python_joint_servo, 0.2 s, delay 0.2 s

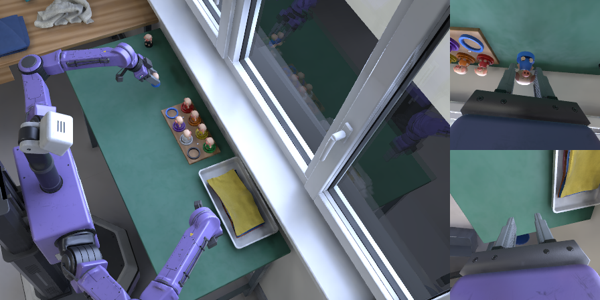R joints 150 61 39 115 83 93 -82, 469 -289 872, 14 2 -99, 99 10 14, 40. L joints 144 95 44 112 -79 -77 36, 526 456 834, 57 -3 -82, 8 100 1, 39. Torso joints 555. Base. Camera 167 -734 2410, 28 42 -86, 92 -38 11
right.servo_j([2.620, 1.057, 0.687, 2.002, 1.449, 1.628, -1.438])
right.gripper.move(0.040)
left.servo_j([2.513, 1.665, 0.771, 1.947, -1.371, -1.345, 0.636])
left.gripper.move(0.039)
torso.move(0.555)
base.move(0.000, 0.000, 0.000)

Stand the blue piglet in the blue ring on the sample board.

right.servo_j([2.621, 1.058, 0.687, 2.002, 1.449, 1.628, -1.438])
left.servo_j([2.450, 1.375, 0.720, 2.080, -1.517, -1.255, 1.173])
left.gripper.move(0.035)
